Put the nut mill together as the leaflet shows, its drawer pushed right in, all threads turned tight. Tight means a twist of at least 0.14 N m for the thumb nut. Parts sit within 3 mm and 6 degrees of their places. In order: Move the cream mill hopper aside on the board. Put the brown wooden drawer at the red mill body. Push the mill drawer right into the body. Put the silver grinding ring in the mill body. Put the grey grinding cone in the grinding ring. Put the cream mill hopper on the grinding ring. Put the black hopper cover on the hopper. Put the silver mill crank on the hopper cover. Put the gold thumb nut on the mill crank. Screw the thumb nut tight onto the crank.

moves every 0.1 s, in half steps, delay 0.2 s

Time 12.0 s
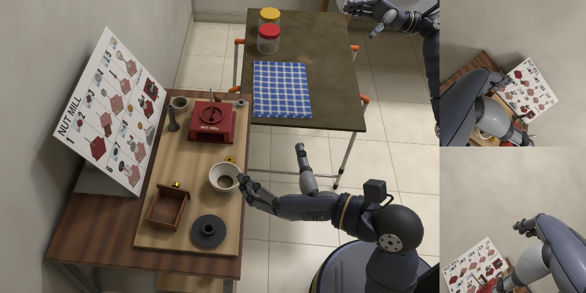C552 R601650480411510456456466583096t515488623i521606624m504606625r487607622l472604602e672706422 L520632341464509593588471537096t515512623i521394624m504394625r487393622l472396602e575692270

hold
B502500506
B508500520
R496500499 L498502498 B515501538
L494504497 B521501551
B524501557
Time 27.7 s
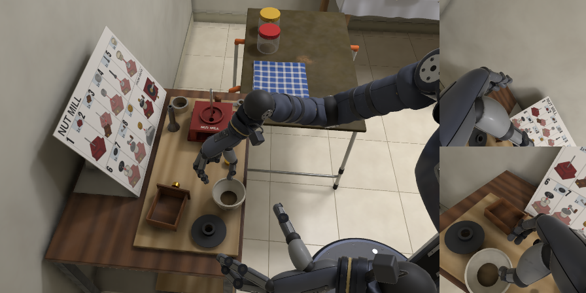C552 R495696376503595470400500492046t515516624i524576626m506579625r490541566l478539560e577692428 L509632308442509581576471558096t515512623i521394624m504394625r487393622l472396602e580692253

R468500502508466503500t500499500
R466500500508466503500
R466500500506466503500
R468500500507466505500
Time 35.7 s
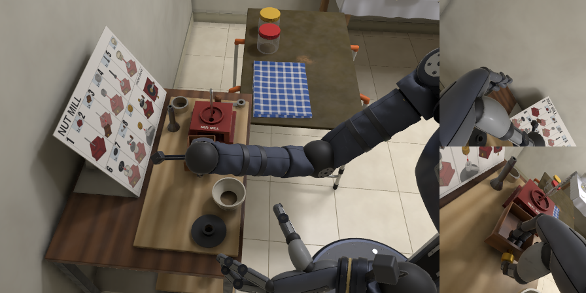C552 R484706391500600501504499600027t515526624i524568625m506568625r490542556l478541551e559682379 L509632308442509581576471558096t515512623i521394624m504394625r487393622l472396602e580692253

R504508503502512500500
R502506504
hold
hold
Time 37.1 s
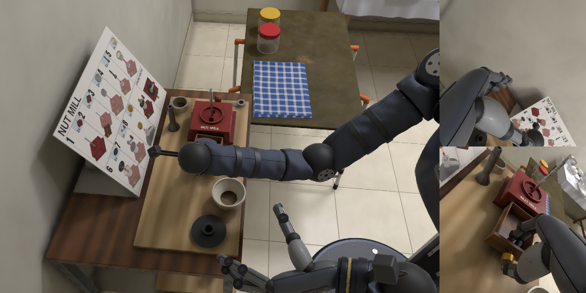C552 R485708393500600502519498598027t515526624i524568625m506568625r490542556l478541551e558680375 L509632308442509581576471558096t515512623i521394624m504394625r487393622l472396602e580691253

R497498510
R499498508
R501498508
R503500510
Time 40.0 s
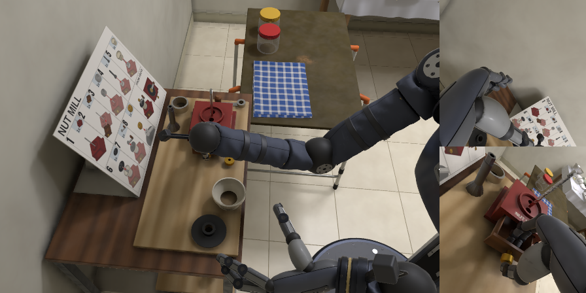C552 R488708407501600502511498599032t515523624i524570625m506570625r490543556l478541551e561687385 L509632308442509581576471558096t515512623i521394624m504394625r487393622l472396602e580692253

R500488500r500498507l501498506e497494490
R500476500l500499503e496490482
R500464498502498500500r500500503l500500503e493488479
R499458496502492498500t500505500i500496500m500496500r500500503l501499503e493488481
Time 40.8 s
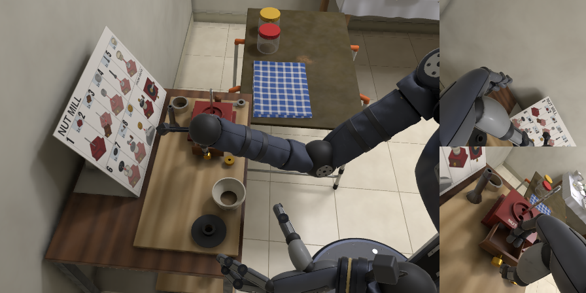C552 R488699406502600503504497600035t515522624i524572625m506572625r490540565l479539559e560684381 L509632308442509581576471558096t515512623i521394624m504394625r487393622l472396602e580691253

R495492493503464496500t500502500i500498500m500498500e506514533
R497496490503464494500t500503500i500498500m500498500e507512525
R495496491503464494500t501509498i499495499m500495499r500500498l500500498
R495496491503464496500t500501500i500499500m500499500r500499500l500501500
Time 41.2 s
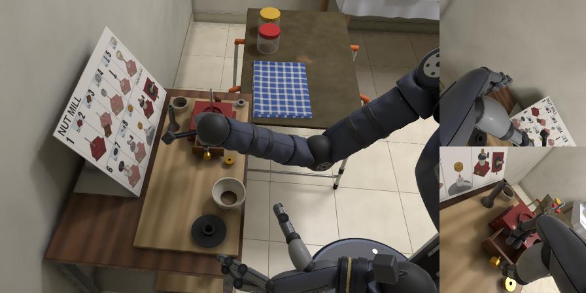C552 R487697405504600507478494597028t515525624i524568625m506569625r490540566l479539560e561687388 L509632308442509581576471558096t515512623i521394624m504394625r487393622l472396602e580692253

R495500491503464496500t500497501i500502501m500501501r500500501l500500501
R494500489503464494500i501503501l500500501
R494500489503464494500
R494504489501464496500
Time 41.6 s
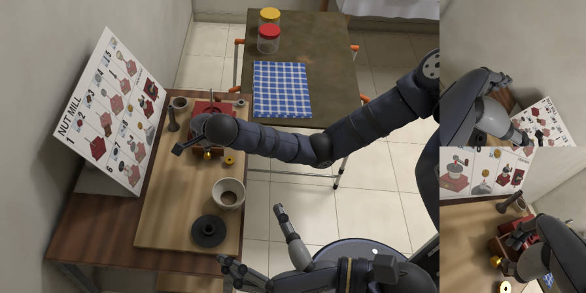C552 R486696403506599511452493587024t515528624i523567625m506567625r490540566l478539559e563690391 L509632308442509581576471558096t515512623i521394624m504394625r487393622l472396602e580691253

R495506491501466496500
R495504491503466496500
R494506489503464496500
R495508491503464496500
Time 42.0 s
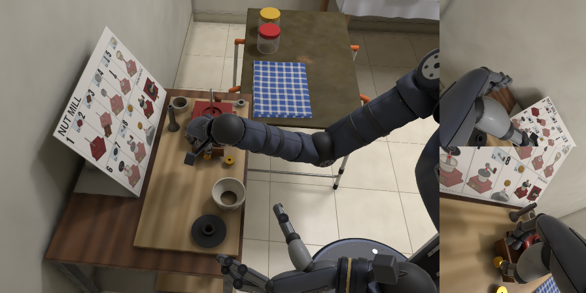C552 R485697401507599515430494571028t515525625i524568626m506568626r490540566l478539560e565692394 L509632308442509581576471558096t515512623i521394624m504394625r487393622l472396602e580692253

R495508493503464496500
R497510492503464494500e508506527
R497512492503464494500e506500546
R497512494503464496500e503496558
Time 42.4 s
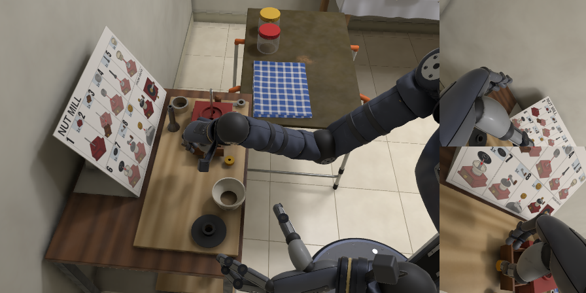C552 R483698399506598520413495549028t515525625i524568626m506568626r490540566l478539560e568693398 L509632308442509581576471558096t515512623i521394624m504394625r487393622l472396602e580692253

R498514496501466496500e506498548
R498520498501470496500
R498528500502478498500
R499538504500486498500
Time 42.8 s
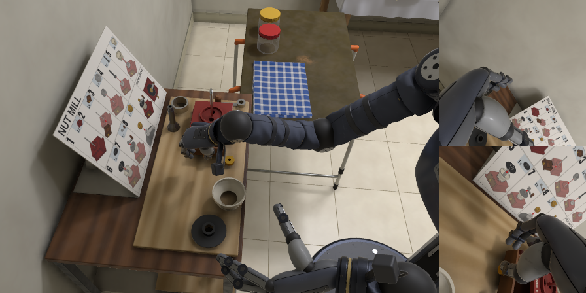C552 R483701398504597524403498524028t515525625i524568626m506568626r490540566l478539560e569693408 L509632308442509581576471558096t515512623i521394624m504394625r487393622l472396602e580692253

R499536508
R499526510
R501514506500500500500
hold
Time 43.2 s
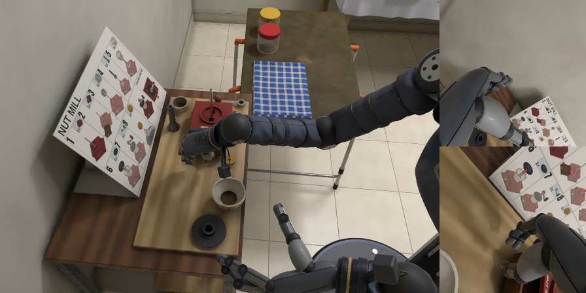C552 R482708399503597525401500512028t515525625i524568626m506568626r490540566l478539560e572695411 L509632308442509581576471558096t515512623i521394624m504394625r487393622l472396602e580692253

hold
R501498510
R503498522
R504498530
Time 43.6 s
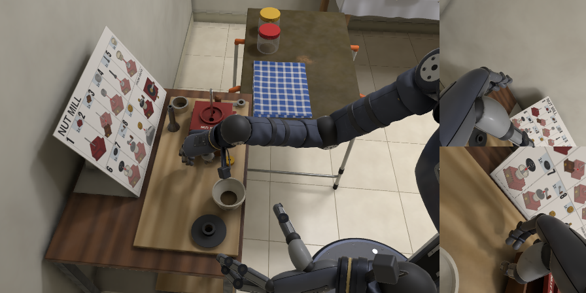C552 R482710399503597526401500512028t515525625i524568626m506568626r490540566l478539560e573696411 L509632308442509581576471558096t515512623i521394624m504394625r487393622l472396602e580691253

R504496534
R502496534t499500500
R502498534
R504500530
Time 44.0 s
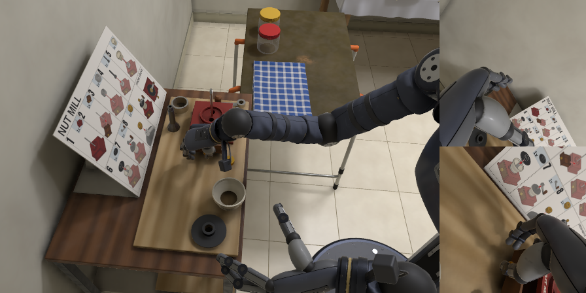C552 R483710405503597525401500512028t516525625i524568626m506568626r490540566l478539560e574696415 L509632308442509581576471558096t515512623i521394624m504394625r487393622l472396602e580692253

R503498524
R502498518
R502498512
R501500510
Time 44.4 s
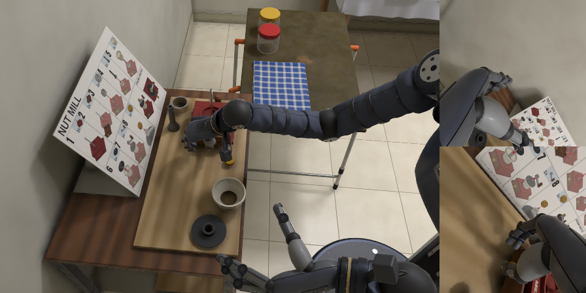C552 R483709412503597525401500512028t515525625i524568626m506568626r490540566l478539560e575695418 L509632308442509581576471558096t515512623i521394624m504394625r487393622l472396602e580692253

R501500508
R501500506
hold
Rt498501500
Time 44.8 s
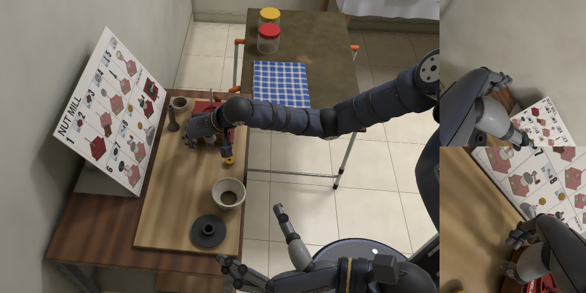C552 R484709414503597525401500512028t516525625i524568626m506568626r490540566l478539560e576695419 L509632308442509581576471558096t515512623i521394624m504394625r487393622l472396602e580692253

Rt498501499
R500500500t497501499
R499496490
R497488480
R496464472
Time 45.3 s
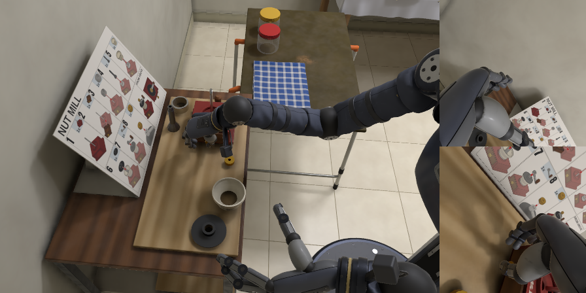C552 R484709414503597526401500512028t516525624i524568626m506568626r490540566l478539560e576695420 L509632308442509581576471558096t515512623i521394624m504394625r487393622l472396602e580692253

R496442470t501499501
R497432476
R500434486
R501450494
